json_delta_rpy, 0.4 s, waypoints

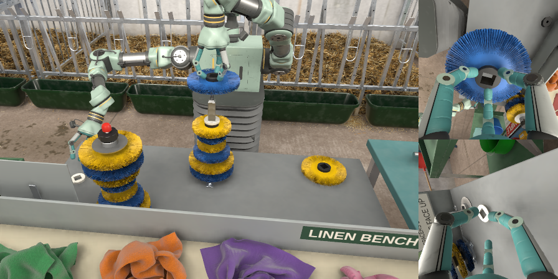R 493 -551 50, 68 -24 -70, -46 60 -65, 56, tips 0 -28 147, 7 4 146, -62 37 147. L 479 -36 412, 0 0 -100, 70 71 0, 43, tips 0 28 146, 25 -15 146, -26 -15 146. Base. Camera 1411 49 807, -82 -9 -57, -11 99 0

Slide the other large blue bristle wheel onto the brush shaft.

{"right": {"position": {"x": 0.0, "y": 0.2, "z": 0.7}, "thumb": {"thumb_x": 0.0, "thumb_y": -0.2, "thumb_z": -0.2}, "index": {"index_x": 0.2, "index_y": 0.3, "index_z": 0.7}, "middle": {"middle_x": -0.4, "middle_y": 0.1, "middle_z": -0.1}}, "left": {"position": {"x": -2.7, "y": -6.3, "z": 0.4}, "rotation": {"roll": -0.2, "pitch": 0.0, "yaw": 0.9}, "grip": 0.19, "thumb": {"thumb_x": 0.0, "thumb_y": -27.8, "thumb_z": -13.8}, "index": {"index_x": -33.5, "index_y": 19.7, "index_z": -21.3}, "middle": {"middle_x": 33.1, "middle_y": 22.3, "middle_z": -21.5}}, "base": {"forward": 0.0, "left": 0.1, "turn_left": 0.0}}
